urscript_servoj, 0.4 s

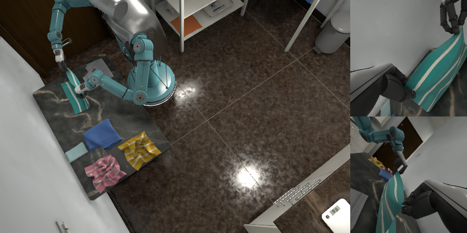R joints 87 49 -85 104 100 -24 -23, 557 -70 900, 19 41 -89, 40 80 45, 0, tips 13 41 124, 22 49 125, 4 48 126. L joints 58 43 -43 123 35 -79 41, 558 171 895, 20 -5 -98, -94 26 -21, 0, tips 14 -39 125, 20 -50 125, 4 -49 126. Torso joints 208. Base. Camera 483 1157 2409, -20 -31 -93, -81 59 -3
servoj([1.5246, 0.8619, -1.4807, 1.8212, 1.7383, -0.4169, -0.3966]) # right
rq_move(255) # right
set_thumb([0.013, 0.041, 0.124]) # right
set_index([0.022, 0.049, 0.125]) # right
set_middle([0.004, 0.048, 0.126]) # right
servoj([1.0057, 0.7577, -0.7585, 2.1381, 0.6059, -1.3761, 0.7179]) # left
rq_move(255) # left
set_thumb([0.014, -0.039, 0.125]) # left
set_index([0.020, -0.050, 0.125]) # left
set_middle([0.004, -0.049, 0.126]) # left
set_torso([0.208])
set_base([0.000, 0.000, 0.0000])

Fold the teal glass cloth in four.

servoj([1.4622, 0.8390, -1.4350, 1.7591, 1.8246, -0.4396, -0.5435]) # right
rq_move(254) # right
set_thumb([0.016, 0.054, 0.120]) # right
set_index([0.020, 0.039, 0.121]) # right
set_middle([0.004, 0.043, 0.123]) # right
servoj([1.0191, 0.7261, -0.7807, 2.0719, 0.6171, -1.3799, 0.6905]) # left
set_thumb([0.016, -0.054, 0.121]) # left
set_index([0.020, -0.041, 0.122]) # left
set_middle([0.005, -0.043, 0.123]) # left
